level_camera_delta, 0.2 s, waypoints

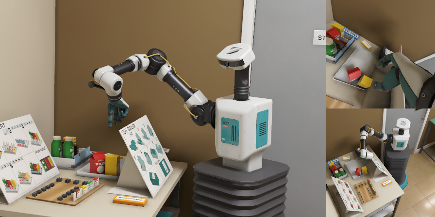R -203 359 1949, -9 100 4, 31 -1 95, 54, tips 14 12 124, 24 82 125, 6 81 125, -10 40 66, -22 39 60. Base. Camera 1470, 1 14 99, 100 -5 0

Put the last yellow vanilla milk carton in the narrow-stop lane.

R500500500500500500501t500500500i500501500m500500500r500500500l500500500 B500500500
